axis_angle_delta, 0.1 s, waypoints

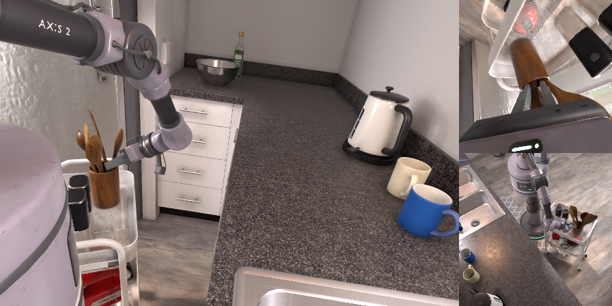R 379 445 839, -48 66 -58, -86 -48 16, 24. Camera 118 -374 1318, 61 66 -44, 77 -63 12

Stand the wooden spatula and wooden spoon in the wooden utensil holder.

position: 0.8 -1.3 1.5; rotation: -0.87 -0.48 -0.08 0.3
